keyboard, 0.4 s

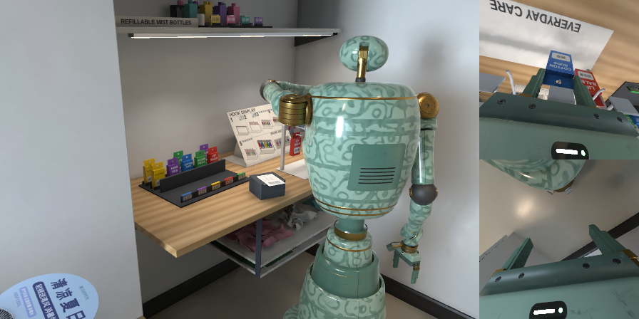R 746 1032 1431, 0 100 0, -27 0 96, 110. L 369 495 1817, -12 98 13, -73 0 -68, 54. Base. Camera 1500, 0 33 94, 100 -1 0

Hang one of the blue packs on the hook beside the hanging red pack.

L> a20 f1 w21 x10
